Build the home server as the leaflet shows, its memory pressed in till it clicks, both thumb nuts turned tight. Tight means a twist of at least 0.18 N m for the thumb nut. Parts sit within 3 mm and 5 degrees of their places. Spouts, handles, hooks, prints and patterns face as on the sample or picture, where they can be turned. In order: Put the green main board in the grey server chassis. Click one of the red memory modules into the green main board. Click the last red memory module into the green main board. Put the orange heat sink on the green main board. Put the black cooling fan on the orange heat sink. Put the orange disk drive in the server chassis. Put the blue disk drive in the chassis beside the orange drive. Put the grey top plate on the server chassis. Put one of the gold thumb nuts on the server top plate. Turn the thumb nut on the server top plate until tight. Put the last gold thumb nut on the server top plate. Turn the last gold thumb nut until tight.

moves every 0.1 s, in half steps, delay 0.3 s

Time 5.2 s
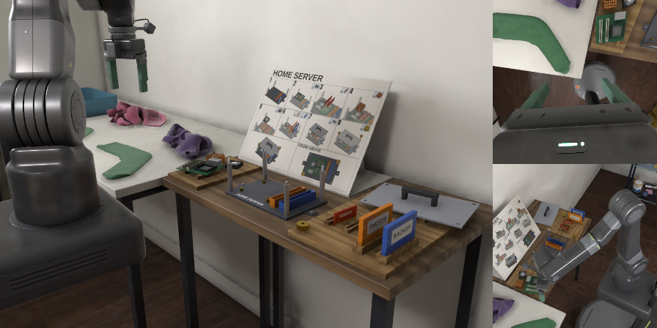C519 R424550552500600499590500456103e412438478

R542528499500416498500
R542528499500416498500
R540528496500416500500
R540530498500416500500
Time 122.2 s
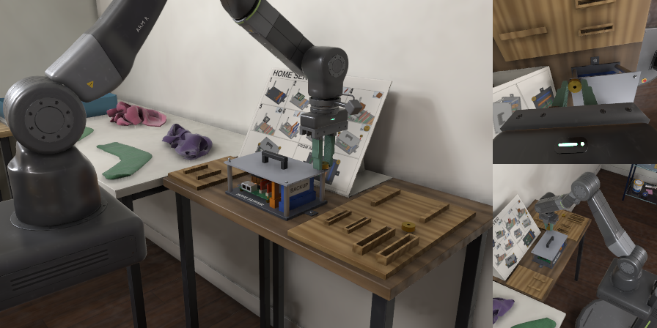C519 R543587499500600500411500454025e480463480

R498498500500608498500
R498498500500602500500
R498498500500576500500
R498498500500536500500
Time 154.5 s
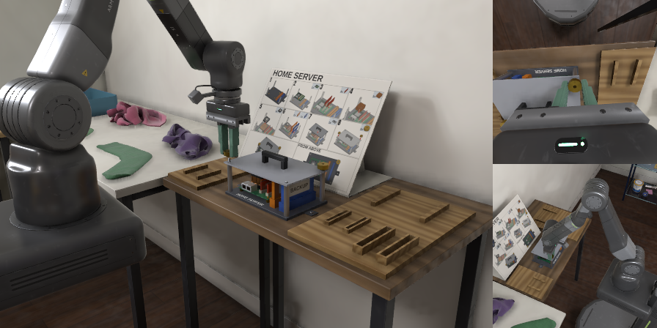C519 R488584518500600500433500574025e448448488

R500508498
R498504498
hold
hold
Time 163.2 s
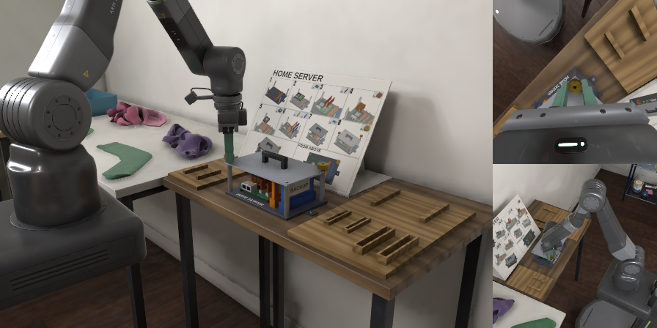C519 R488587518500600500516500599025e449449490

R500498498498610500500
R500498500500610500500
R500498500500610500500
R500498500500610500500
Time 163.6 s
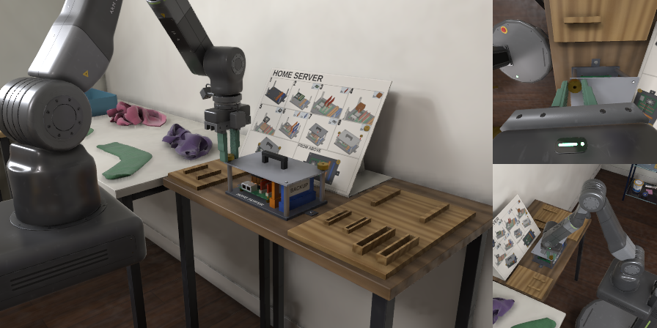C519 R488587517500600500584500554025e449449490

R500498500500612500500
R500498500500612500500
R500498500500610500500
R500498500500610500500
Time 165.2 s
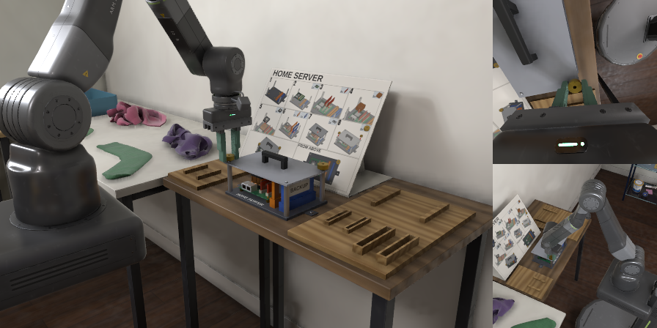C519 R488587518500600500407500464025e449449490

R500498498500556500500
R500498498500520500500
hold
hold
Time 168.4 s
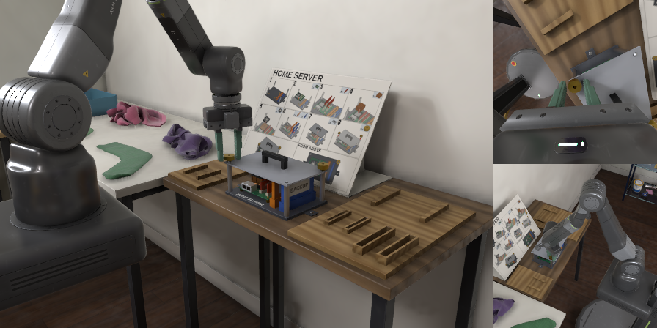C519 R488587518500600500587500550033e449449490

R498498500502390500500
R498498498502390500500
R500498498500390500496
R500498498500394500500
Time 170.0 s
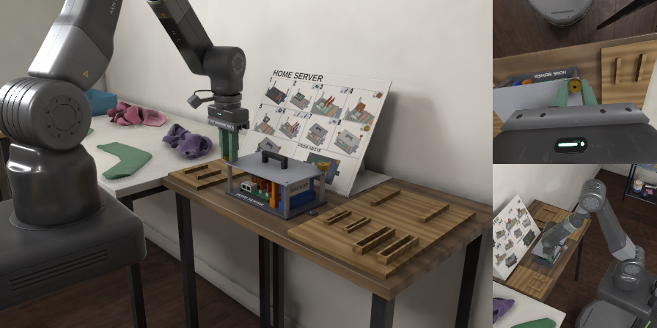C519 R488587518500600500441500581025e449449490

R498500498500608500500
R498500498500610500500
R498500498500610500500
R498500498498610500500
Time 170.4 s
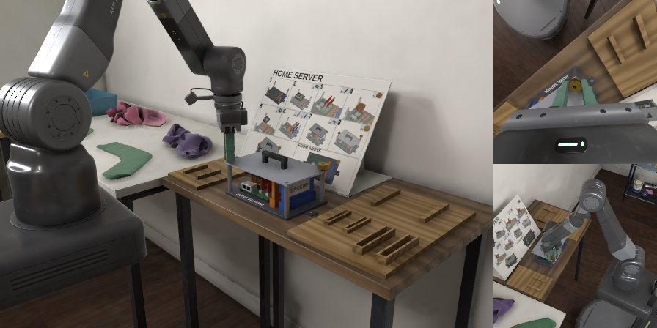C519 R488587518499600500506500600025e449449490

R498498498498610500500
R498498500498610500500
R498498500498612500500
R500498500500612500500
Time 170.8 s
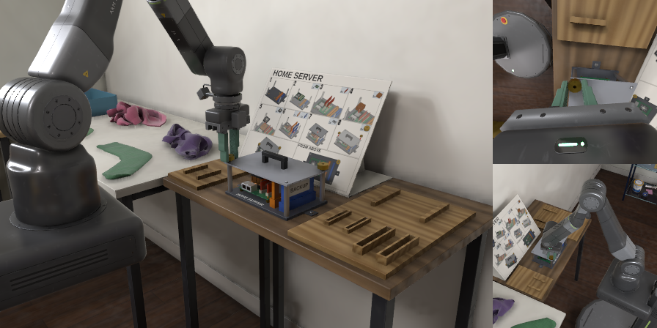C519 R488587517500600500578500563025e449449490

R500498500500610500500
R500498500500610500500
R500498500500610500500
R500498500500610500500
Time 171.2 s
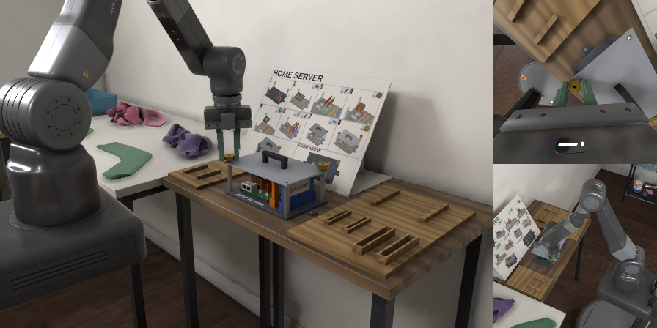C519 R488587517500600500599500485025e449449490

R500498500500612500500
R500498500500612500500
R500498500500610500500
R500498498500610500500
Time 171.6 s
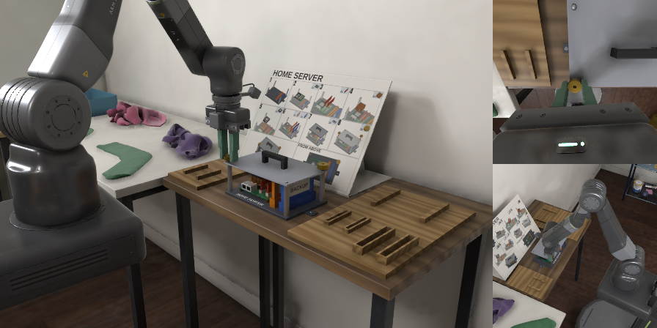C519 R488587518500600500555500416025e449449490

R500498498500610500500
R500498498498612500500
R500498498498612500500
R500498498500610500500
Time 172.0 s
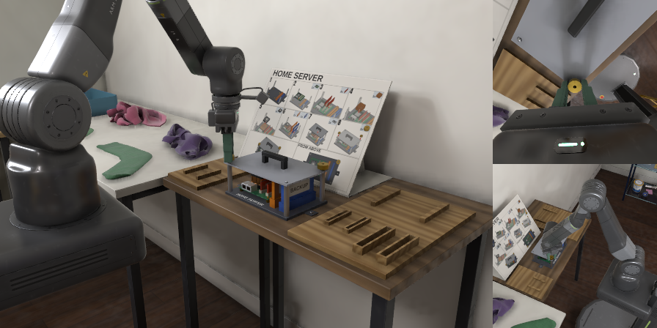C519 R488587518500600500475500403025e449449490

R500498498500610500500
R500498498500610500500
R500498498500610500500
R500498498500606500500
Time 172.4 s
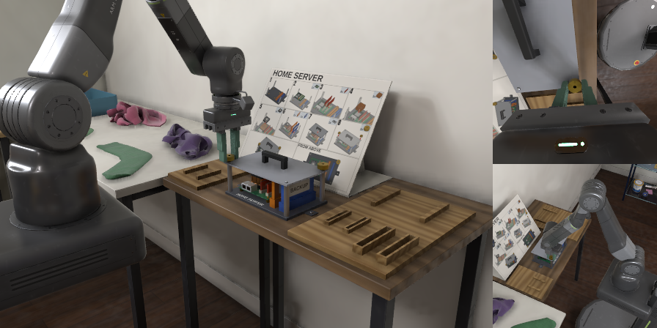C519 R488587518500600500411500454025e449449490

R500498498500594500500
R500498498500556500500
R500498498500520500500
hold
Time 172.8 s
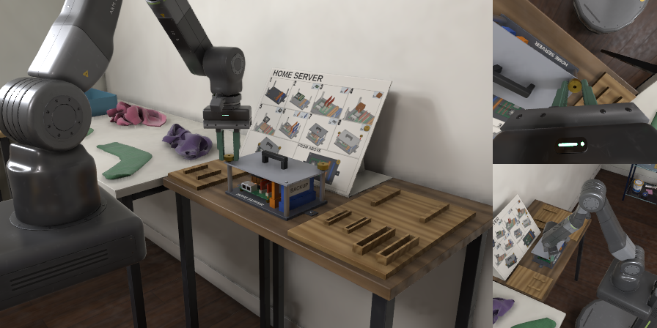C519 R488587518500600500405500530025e449449490

hold
R500498498500498500510
R500498498500498500508
hold
hold
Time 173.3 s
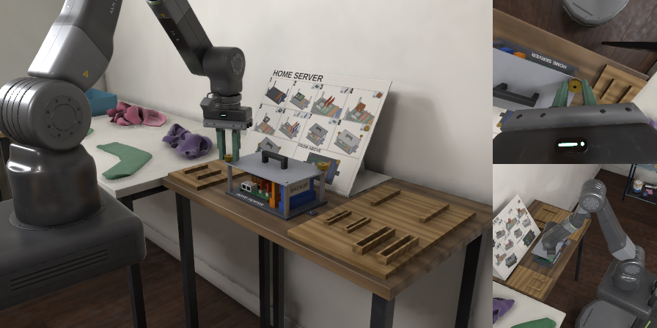C519 R488587518500600500408500538025e449449490

hold
R498498498
R498498498500494500500
R498498498500460500500
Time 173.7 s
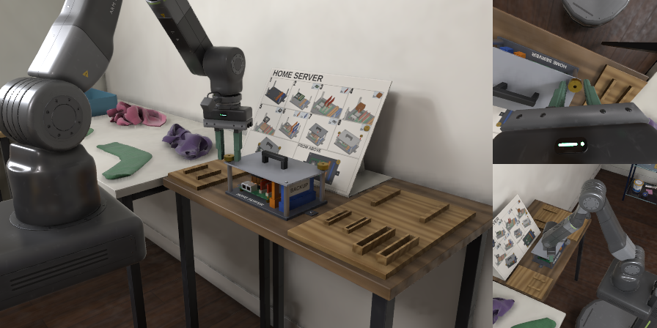C519 R488587518500600500407500537033e449449490

R498500498500422500500
R498500498500400500500
R498498498500392500500
R498498498500390500500
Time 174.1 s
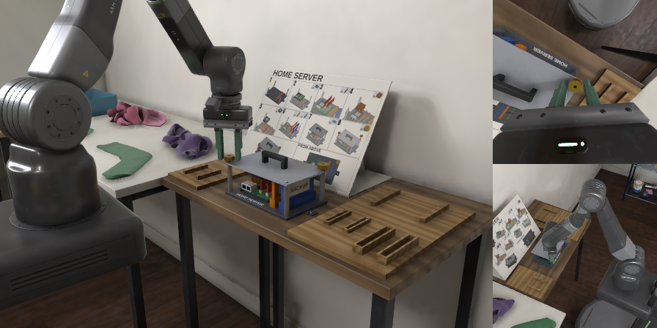C519 R488587518500600500400500508033e449449490

R498498498500390502500
R500500498500390502500
R500500498500390500500
R500498498502388500500
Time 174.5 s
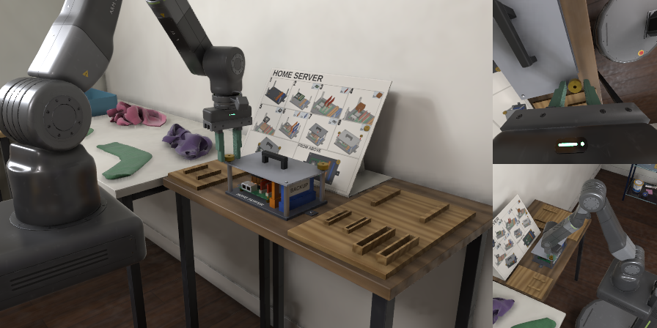C519 R488587518500600500426499433033e449449490

R498498498502388500500
R498498498500390500500
R498498500500390500500
R500498500500390500500
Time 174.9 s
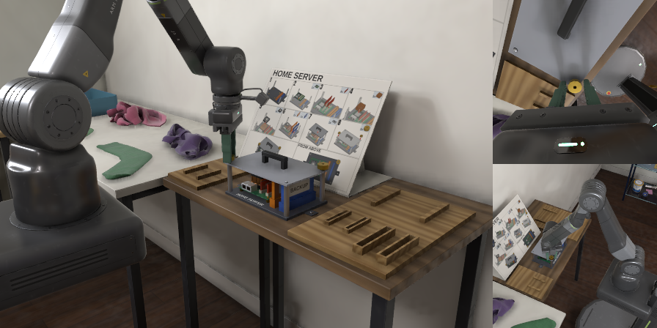C519 R488587517500600500501500400033e449449490

R500500498500388500500
R498500498500388500500
R498498498500390500500
R498498498500390500500
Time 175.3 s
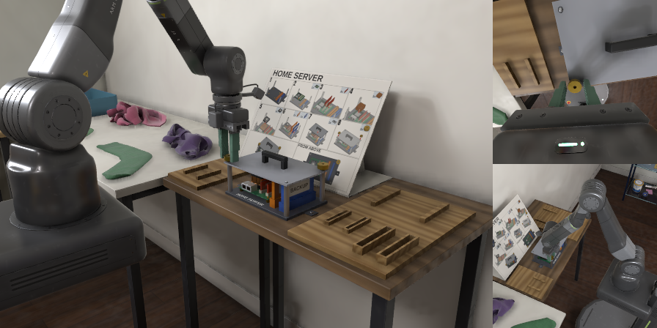C519 R488587518500600500575500434033e449449490

R500498498502390500500
R500498498502390500500
R498498498500388500500
R498500498500388500500
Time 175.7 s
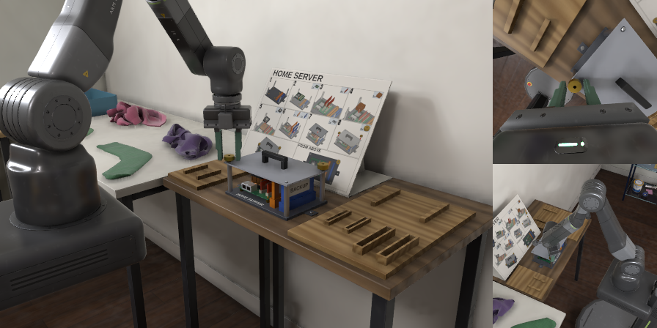C519 R488587518500600500599500511033e449449490

R498500500500390500500
R500498498500390500500
R500498498500390500500
R500498498502390500500
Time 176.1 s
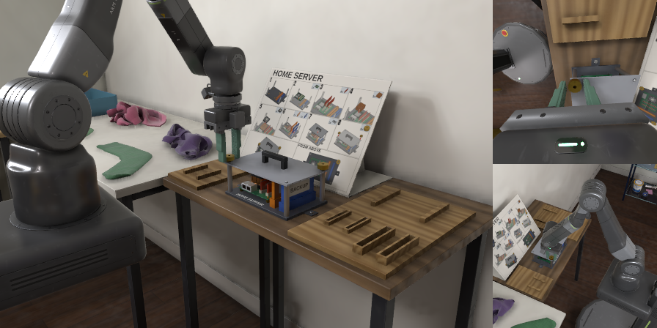C519 R488587518500600500559501581033e449449490

R498498498502390500496
R498498498500394500500
R498500500500406500500
R498500500500442500500
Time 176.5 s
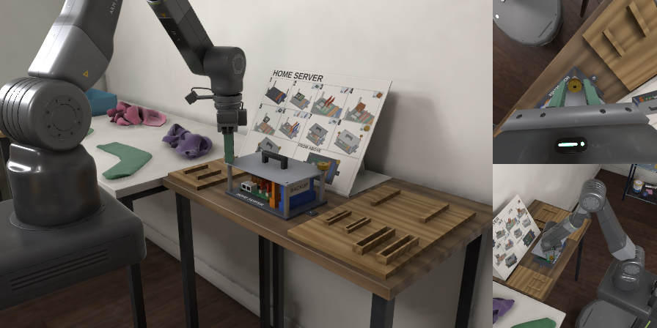C519 R488587518500600500479500598033e449449490

hold
hold
R500498498500500500492
hold
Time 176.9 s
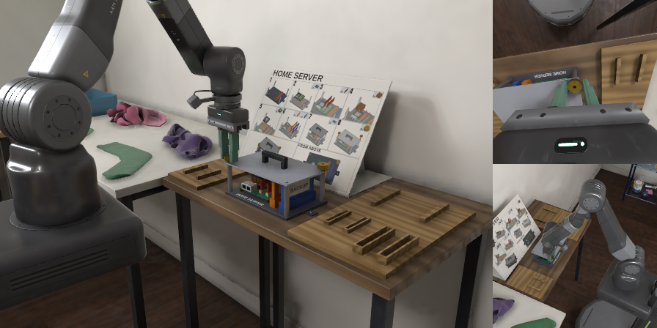C519 R488587518500600499438500579029e449449490

R500498498502500500492
hold
R500498498500508500500
R500498498500542500500
R500498498500578500500
R500498498500600500500
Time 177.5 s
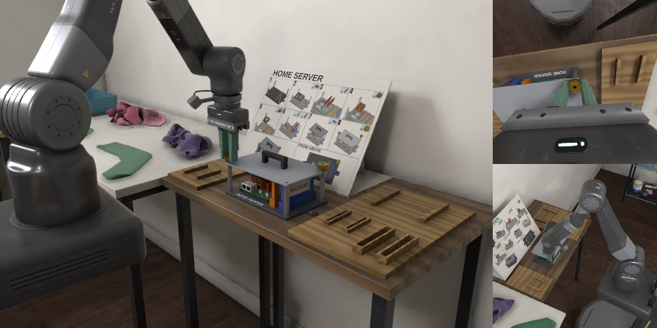C519 R488587518500600500439500579025e449449490

R500498498500608500500
R500498498500610500500
R500498498500610500500
R500498498500610500500
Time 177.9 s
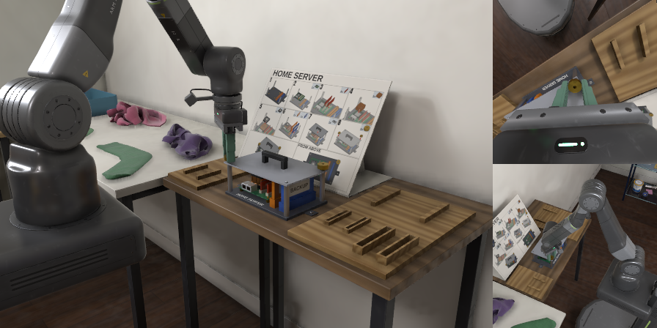C519 R488587518500600500495500600025e449449490

R500498498500610500500
R500498498498612500500
R500498498498612500500
R500498498498610500500
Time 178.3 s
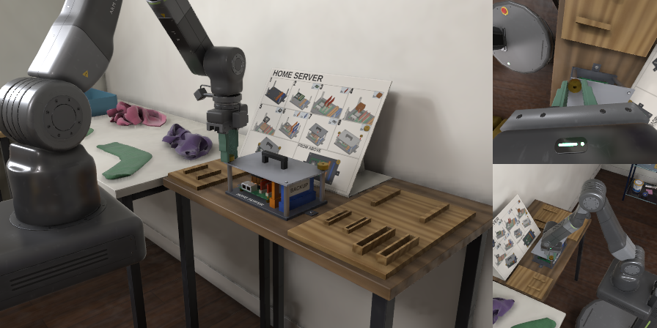C519 R488587518500600500570500571025e449449490

R500498498498610500500
R500498498498610500500
R500498498500610500500
R500498498500612500500
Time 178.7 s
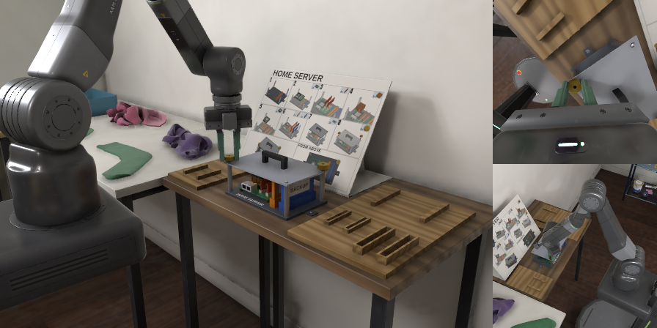C519 R488587518500600500600500495025e449449490

R500498498500612500500
R500498498500610500500
R500498498498610500500
R500498498498610500500
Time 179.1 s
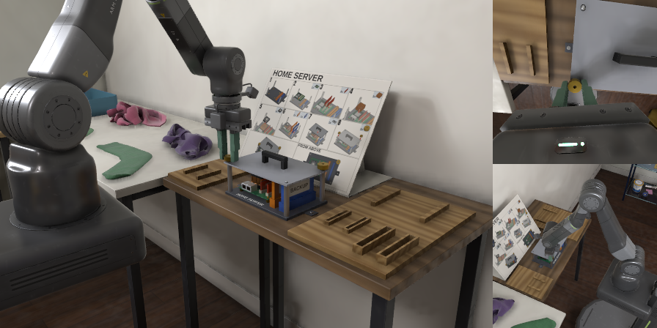C519 R488587518500600500563500422025e449449490

R500498498500610500500
R500498498500610500500
R500498498498612500500
R500496498498612500500
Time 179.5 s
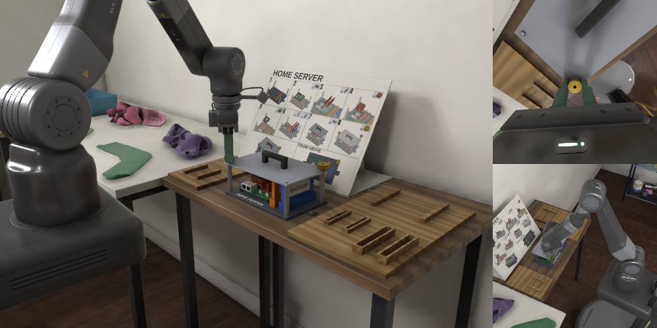C519 R488587518500600500485500401025e449449490

R500496498500610500500
R500496498500610500500
R500496498500610500500
R500496498500606500500
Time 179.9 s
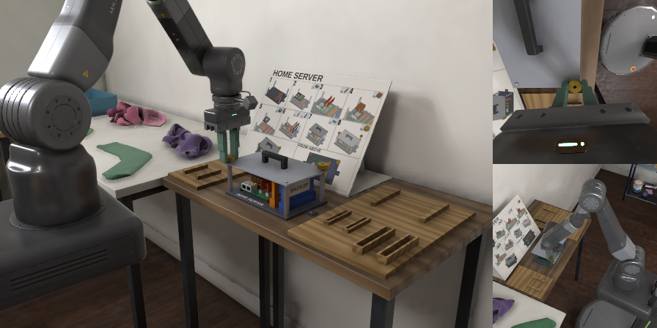C519 R488587518500600500416500445025e449449490

R500496498500594500500
R500496498500556500500
R500496498500520500500
hold
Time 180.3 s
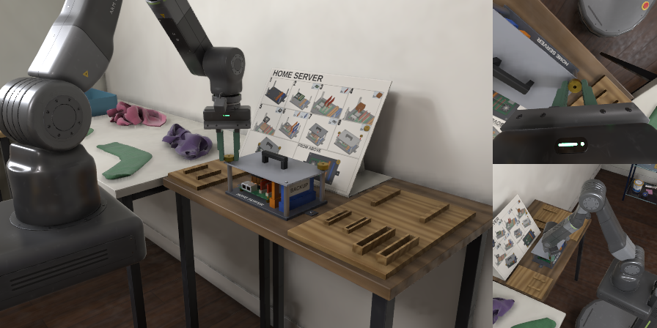C519 R488587518500600500402500522025e449449490

hold
R500496498500498500510
R500496498500498500508
hold
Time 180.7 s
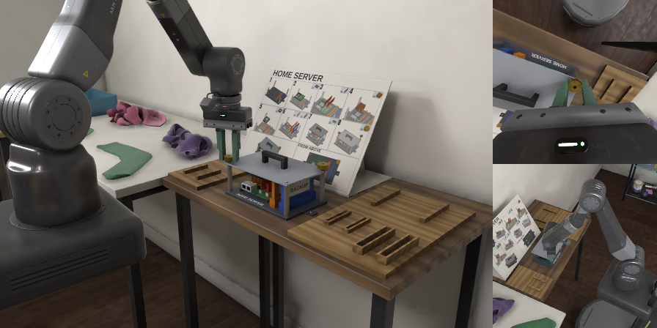C519 R488587518500600500408500538025e449449490

hold
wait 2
R498500498500494502500
R498500498500460502500
R498498498500422500500
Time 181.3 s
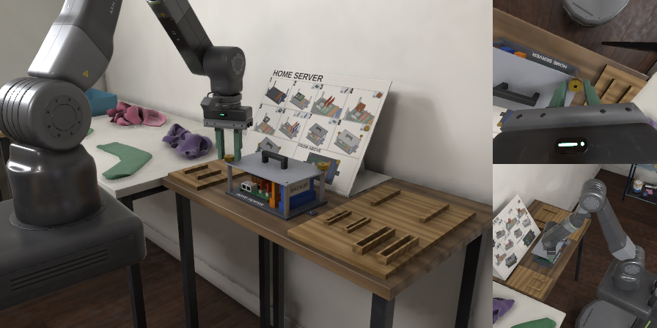C519 R488587518500600500407500538033e449449490

R498498498500400498500
R498498498500392500500
R498500498500390500500
R500500498502388500500
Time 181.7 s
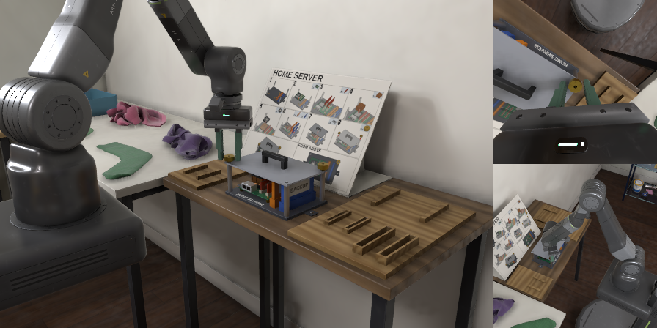C519 R488587518500600500400500499033e449449490

R500498498500388500500
R500498500500390500500
R498498500500390502500
R498498498500390502500
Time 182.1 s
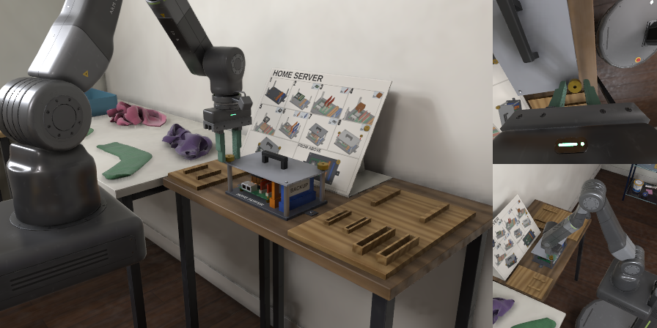C519 R488587517500600500434500425033e449449490

R498498498500390500500
R498500498502388500500
R498500498502388500500
R500498498500390500500
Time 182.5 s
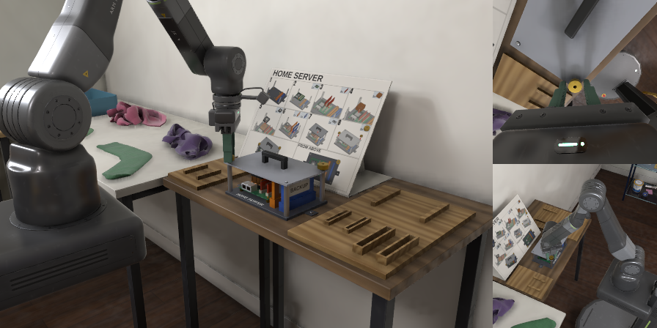C519 R488587518499600499511500401033e449449490

R500498498500390500500
R500498498500390500500
R498498498500388500500
R498498500500388500500
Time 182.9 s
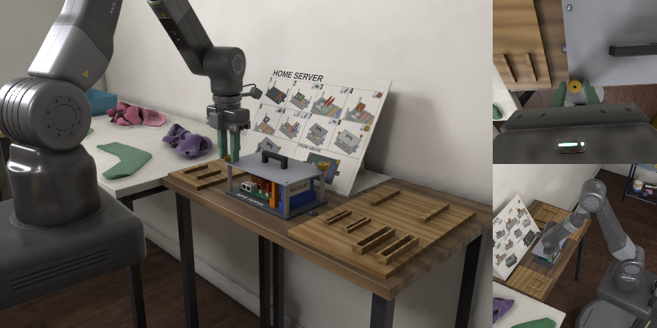C519 R488587518499600500581500442033e449449490

R498500500502390500500
R500500498502390500500
R500498496500390500500
R498498498500390500500
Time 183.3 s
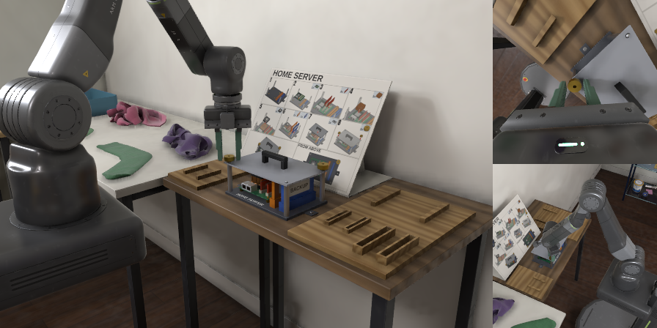C519 R488587518500600499598501521033e449449490

R498498500500388500500
R498498498500388500500
R500498498502390500500
R500500498502390500496
